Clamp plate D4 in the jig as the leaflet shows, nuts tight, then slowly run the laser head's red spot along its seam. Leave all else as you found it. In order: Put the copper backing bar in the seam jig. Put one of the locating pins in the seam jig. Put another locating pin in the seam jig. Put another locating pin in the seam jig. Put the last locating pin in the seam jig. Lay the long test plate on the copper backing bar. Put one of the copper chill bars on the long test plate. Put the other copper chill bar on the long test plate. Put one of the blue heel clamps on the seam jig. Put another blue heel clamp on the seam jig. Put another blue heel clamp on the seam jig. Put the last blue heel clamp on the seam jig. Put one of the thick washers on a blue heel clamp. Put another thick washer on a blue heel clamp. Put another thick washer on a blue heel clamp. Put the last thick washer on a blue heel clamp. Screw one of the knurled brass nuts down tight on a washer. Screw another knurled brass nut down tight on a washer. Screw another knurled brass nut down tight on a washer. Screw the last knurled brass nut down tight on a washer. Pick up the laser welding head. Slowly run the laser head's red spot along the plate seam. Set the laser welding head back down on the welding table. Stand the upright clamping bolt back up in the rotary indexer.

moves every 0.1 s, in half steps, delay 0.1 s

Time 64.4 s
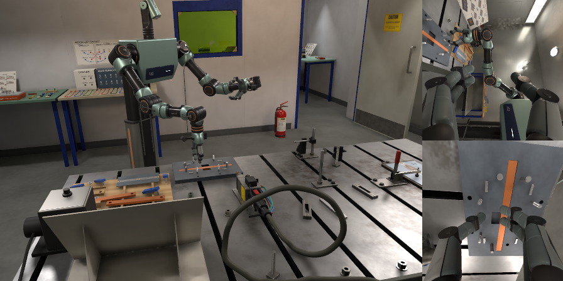C520 R476656607499600504470496595024t500479645i512520647m488520646e413596654 L526586689434504425492400502064t500541646i512460647m488460647e496596774

R373500451500522502500
R377500453500522502500
R375498453498522502500
R375498453498522500500
R375498453500522500500
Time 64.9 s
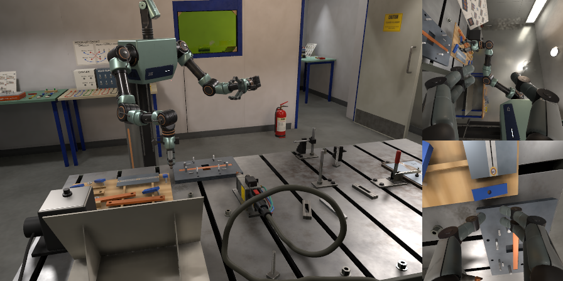C520 R443656594499600503490497599024t500479645i512520647m488520646e385603646 L526586689435504425492400502064t500541646i512460647m488460647e496596774

R373498451500522500500
R373498451498524500500
R379498456498522500500
R375498455500522502500
R377498455500522500500
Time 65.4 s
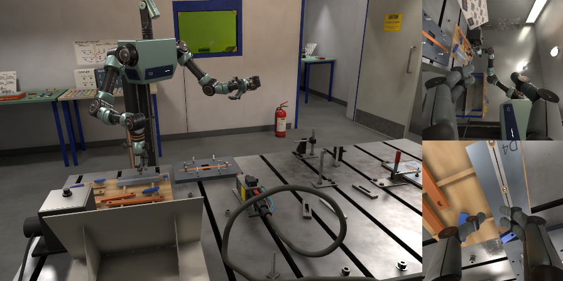C520 R410656581500600502511498599024t500479645i512520647m488520646e353594636 L526586689435504425492400502064t500541646i512460647m488460647e496596774

R375498453498522500500
R375498453498522500500
R375496453498522500500
R379496456498522500500
R379496456498522500500
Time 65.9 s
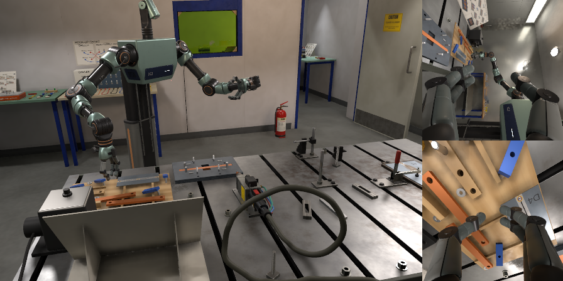C520 R378656568500600501531499595024t500479645i512520647m488520646e332574629 L526586689435504425492400502064t500541646i512460647m488460647e496596773

R382500458498520500500
R398510462498518502500
R421520473500514502500
R459516489
R488506498
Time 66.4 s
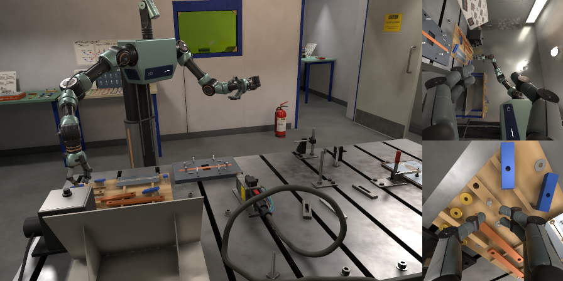C520 R349658556500600500547500588024t500479645i512520647m488520646e330568627 L525586689435504424492400502064t500541646i512460647m488460647e496596773

hold
hold
hold
hold
R499496504
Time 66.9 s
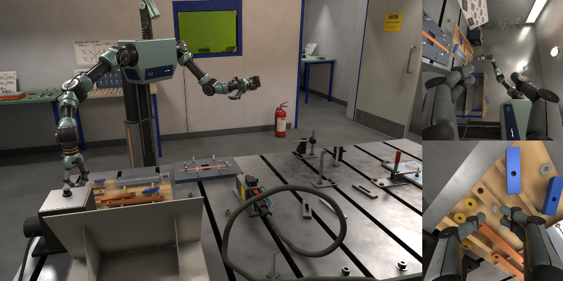C520 R348659556500600500548500588024t500479645i512520647m488520646e331569627 L526586689435504425492400502064t500541646i512460647m488460647e496596773

R501496506
hold
hold
hold
R496516503498502500500
R492534503
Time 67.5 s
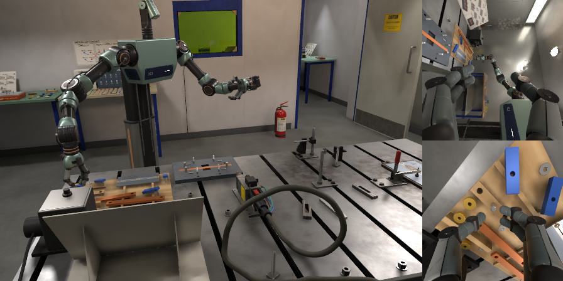C520 R348659556500600500548500588024t500479645i512520647m488520646e330569627 L526586689435504425492400502064t500541646i512460647m488460647e496596773

R493540505
R497532504
R499520504
hold
R500498502
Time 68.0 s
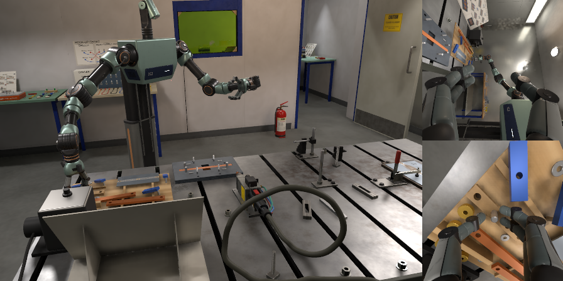C520 R347668556500600500548500588024t500479645i512520647m488520646e335576628 L526586689435504425492400502064t500541646i512460647m488460647e496596773

hold
hold
Rt500504500i500495500m500496500
hold
Rt500505500i500494500m500496500
Rt500505500i500494500m500495500
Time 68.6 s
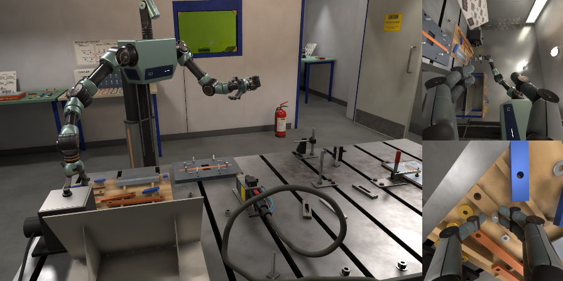C520 R347668556500600500548500588019t500481645i512517647m488518646e336576628 L526586689435504425492400502064t500541646i512460647m488460647e496596773

Rt500504500i500494500
Rt500504500i500494500m500495500
Rt500504500i500494499m500495500
Rt500504500i500494499m500495500
Rt500504500i500495500m500495500
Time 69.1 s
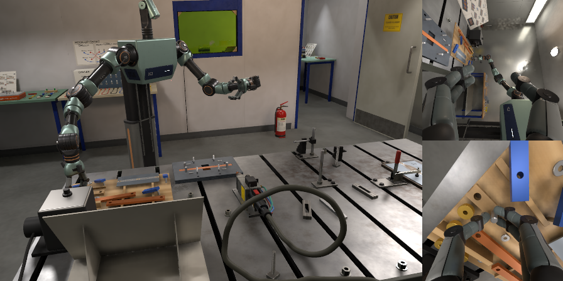C520 R347668556500600500548500588006t500488645i512509647m488512646e336576628 L526586689435504425492400502064t500541646i512460647m488460647e496596773

Rt500499500m500498500
Rt500503499i500499499m500498499
Rt500504498i500499498m500497498
Rt500506498i500498499m500496499
Ri500498499m500496499
